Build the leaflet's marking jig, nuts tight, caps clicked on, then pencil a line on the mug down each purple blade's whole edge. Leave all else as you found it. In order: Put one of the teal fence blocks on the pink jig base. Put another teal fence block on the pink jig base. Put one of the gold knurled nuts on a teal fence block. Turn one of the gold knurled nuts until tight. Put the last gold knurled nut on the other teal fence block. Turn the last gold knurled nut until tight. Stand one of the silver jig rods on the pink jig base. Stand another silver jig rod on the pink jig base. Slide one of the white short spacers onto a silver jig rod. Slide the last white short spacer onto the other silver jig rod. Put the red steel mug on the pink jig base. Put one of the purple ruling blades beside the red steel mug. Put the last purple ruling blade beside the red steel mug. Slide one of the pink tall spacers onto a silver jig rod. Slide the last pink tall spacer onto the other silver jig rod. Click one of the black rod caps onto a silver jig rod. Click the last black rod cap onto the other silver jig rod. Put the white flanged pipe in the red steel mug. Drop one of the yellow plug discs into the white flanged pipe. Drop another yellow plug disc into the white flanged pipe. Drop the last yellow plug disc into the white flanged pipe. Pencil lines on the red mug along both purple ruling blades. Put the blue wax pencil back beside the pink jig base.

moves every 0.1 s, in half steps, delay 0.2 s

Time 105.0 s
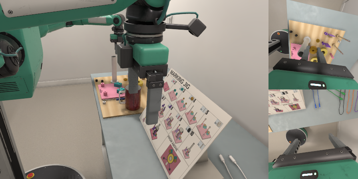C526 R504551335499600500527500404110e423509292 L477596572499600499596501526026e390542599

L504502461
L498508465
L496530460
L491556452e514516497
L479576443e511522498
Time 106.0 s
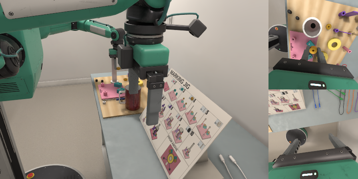C526 R504551334499600500527500404110e422509292 L474617545499600500597501526026e398550596

L495536496
L497522501
L497508501
hold
hold
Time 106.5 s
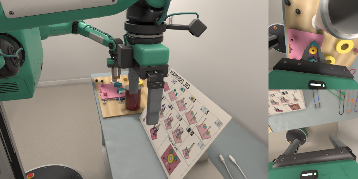C526 R504552334499600500527500404110e423509292 L472628542499600499597501526026e399554596

L498510499
L497524501501500498500
L497526501
L497520501
L498510499
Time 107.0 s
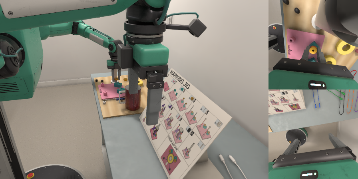C526 R504552334499600500527500404110e423509292 L472631542500600499597500526026e399555596

hold
hold
L498500499500544500500e504490500
L498500499500590500500
L498500499500606500500
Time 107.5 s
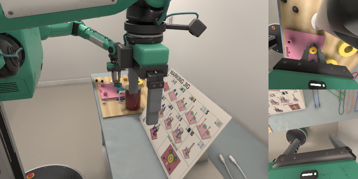C526 R504552334499600500527500404110e423509292 L472633542500600499598500522026e400555595

L498500499500606500500e504494500
L498500499501606498500
L498500499501608498500
L498500499500608500500e510492495
L498500499500606500500
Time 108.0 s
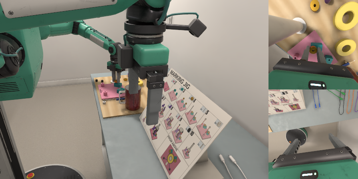C526 R504552334499600500527500404110e423509292 L472634542500600500571500429026e400554595

L498500499500606500500
L498500499502608501500e507494498
L498500499502608501500
L498500499500606500500
L498500499501606498500e505494498
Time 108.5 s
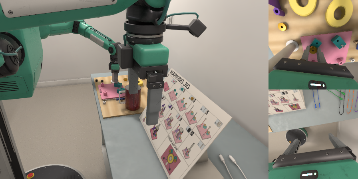C526 R504552335499600500527500404110e423509292 L472634541499600500476500403026e401552595

L498500499501600498500
L498500499501562498500
L498500499501522498500
hold
hold
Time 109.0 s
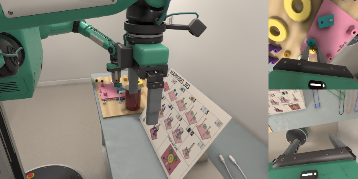C526 R504551334499600500527500404110e423509292 L472634541500600500415500448026e401551595

L498500499500498500510
hold
hold
hold
L497498501501492498500
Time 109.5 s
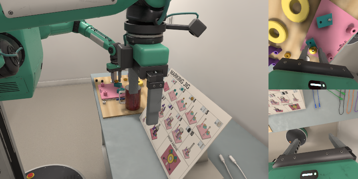C526 R504552334499600500527500404110e423509292 L472634541499600500415500448036e402551595

L497498501500456500500
L497498501500416500500e503502499
L499500502500398500500
L499500502498394499500
L497500503498394499500e497504501
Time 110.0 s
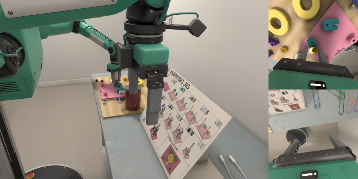C526 R504551334499600500527500404110e423509292 L472634541500600501444500417036e402551595

L497498503500394500500
L497496501500394500500
L498498499500394500500e500504500
L497500501500394500500
L497500501498394499500
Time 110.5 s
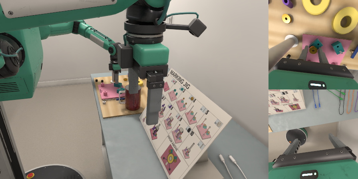C526 R504551334499600500527500404110e423509292 L472634542499600500541500409036e401553595

L497500501498394499500e495506502
L498498499500396500500
L498498499500396500500
L498500499500394500500e497504501
L499498502500394500500
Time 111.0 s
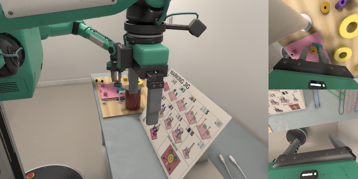C526 R504551334499600500527500404110e423509292 L472634541499600499599501486036e400555595

L499498502500402500483
L497500501501440498500
L498498499501478498500
hold
L498498499500510500500
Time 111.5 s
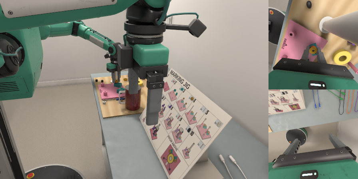C526 R504552334499600500527500404110e423509292 L472634541500600500581500559027e399556595

L498498499500550500504
L498498499500592500500e504492500
L498498499500610500500
L498498499500612500500e507490498
L498498499500614500500
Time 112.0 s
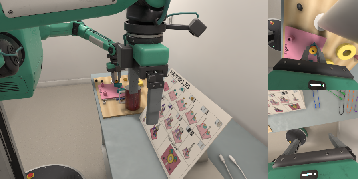C526 R504551335499600500527500404110e423509292 L472634542500600499599500517027e400555595

L498498499500614500500
L498498499500614500500e507490498
L498498499500614500500
L498498499500614500500
L498498499500614500500e504492500
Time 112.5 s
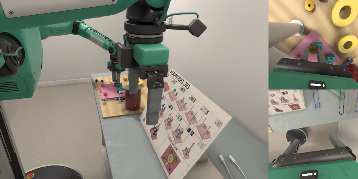C526 R504551335499600500527500404110e423509292 L472634542499600500561500421027e401553595

L497498501501614498500
L497498501501614498500
L497498501502614501500e508494497
L497498501502606501500
L498498499501566498500
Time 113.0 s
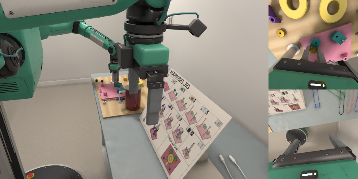C526 R504552334499600500527500404110e422509292 L472634541500600500458500409027e401552595

hold
L497498501500504500500
hold
hold
L497498501500500500510
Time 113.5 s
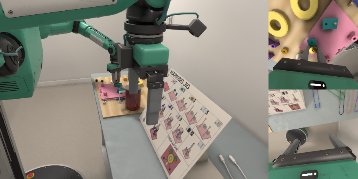C526 R504552334499600500527500404110e423509292 L472634541500600500425500434027e401551595

hold
hold
hold
L500500500500490500500
L500500500500450500500e504496500
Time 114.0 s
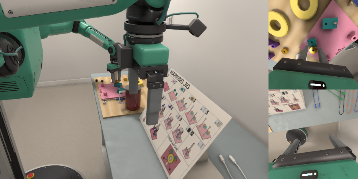C526 R504552334499600500527500404110e423509292 L472634541500600500425500434037e401551595

L497498501500410500500
L497496501500390500500
L497498501500386500500
L497500501500386500500e500504500
L497500501498386499500
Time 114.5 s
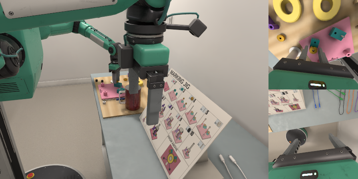C526 R504551334499600500527500404110e423509292 L472634541499600500485500401037e401553595

L497500501498386499500
L497500501500386500500e500504500
L498498499500386500500
L498498499500386500500
L497498501498386499500
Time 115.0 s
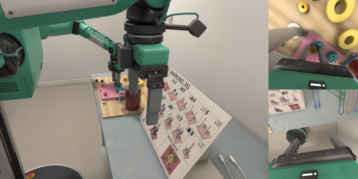C526 R504551334499600500527500404110e423509292 L472634542499600500580500441037e400554595

L497498501498386499500e497502501
L497500501500386500500
L498498499500396500483
L498498499500436500500
L497500501500478500500
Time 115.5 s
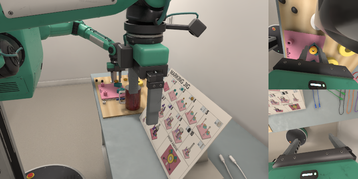C526 R504552334499600500527500404110e423509292 L472634542500600499590501543037e399556595

hold
L499500502501508498500
L499500502501548498500
L499500502500592500504e504492500
L500500500500610500500
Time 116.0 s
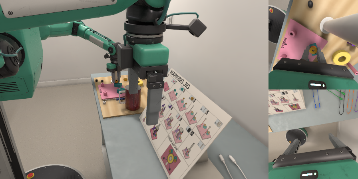C526 R504552334499600500527500404110e423509292 L472634541500600499585500553027e399556595

L500500500501612498500
L498500499501614498500e504490500
L497500501500614500500
L498500499502614501500
L498500499501614498500e508494497
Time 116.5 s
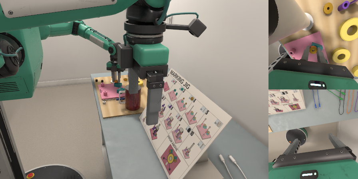C526 R504552334499600500527500404110e423509292 L472634542499600499589500454027e400554595

L498500499500614500500
L497500501500614500500
L497500501500614500500e504490500
L497500501502614501500
L497500501502614501500
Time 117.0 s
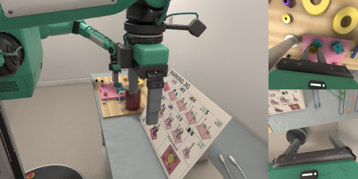C526 R504552334499600500527500404110e423509292 L472634541499600500500500400027e401552595

L497500501501606498500
L499500502501566498500e505494498
hold
L499500502500504500500
hold
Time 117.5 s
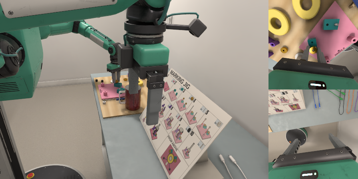C526 R504551334499600500527500404110e423509292 L472634541500600500426500433027e402550595

hold
L497500501500500500510
hold
hold
hold
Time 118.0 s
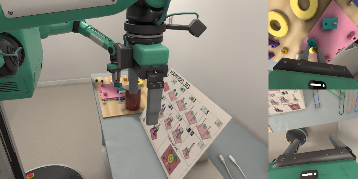C526 R504552334499600500527500404110e423509292 L472634541500600500425500434037e402551595

L498498499501490498500
L498498499501450498500
L497498501500410500500
L499498502500390500500e503506499
L499498502498386499500
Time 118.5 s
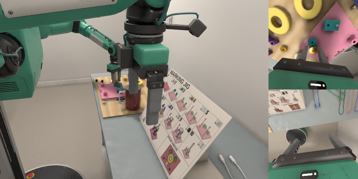C526 R504552334499600500527500404110e423509292 L472634541500600501445501416037e401552595

L497498501498386499500e497504501
L496500500500386500500
L498498499500386500500
L498498499498386499500e501508498
L499498502498386499500
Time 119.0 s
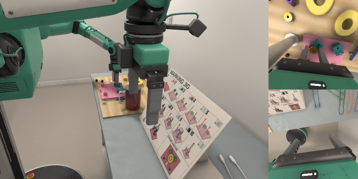C526 R504551334499600500527500404110e423509292 L472634541499600500548501412037e401554595

L497500501498386499500e497504501
L497500501500386500500
L498498499500386500500
L498498499498386499500e498508499
L497498501500394500483
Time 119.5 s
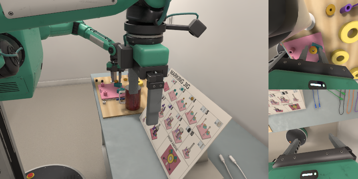C526 R504551334499600500527500404110e423509292 L472634542499600500600501502037e400556595

L497500501500436500500
L498500499501478498500
hold
L499500502500508500500
L500500500500550500500
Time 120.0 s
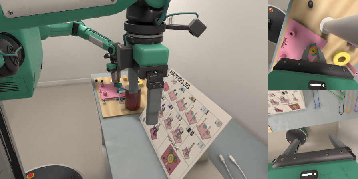C526 R504552334499600500527500404110e423509292 L472634542500600500580500560027e399556595

L500500500500592500500e510490497
L500500500500612500500
L498500499500616500500
L498500499500614500500e504492500
L498500499500614500500
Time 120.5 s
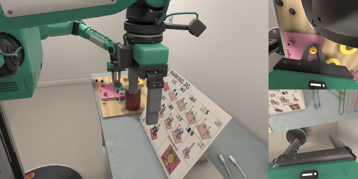C526 R504552334499600500527500404110e423509292 L472634542500600499600500495027e400555595

L498500499500614500500
L498500499500614500500e507490498
L498500499501614498500
L497500501501614498500
L497500501502614501500e504492500
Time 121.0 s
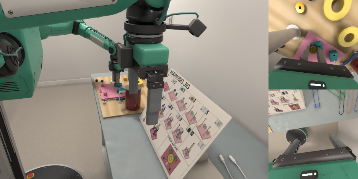C526 R504552334499600500527500404110e423509292 L472634542499600500542500409027e401553595

L497500501502614501500
L497500501502614501500
L497500501500606500500e508494497
L497500501501566498500
hold
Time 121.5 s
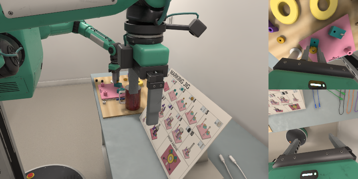C526 R504552334499600500527500404110e423509292 L472634541499600500440500420027e402551595

hold
L497500501500500500500
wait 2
L497500501500500500510
hold
L499498502500492500500
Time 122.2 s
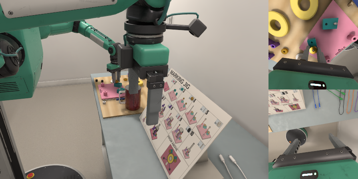C526 R504552334499600500527500404110e423509292 L472634541500600500426500433031e401551595

L499498502500452500500
L498498499500410500500
L497498501500390500500e500504500
L497498501500386500500
L497498501500386500500
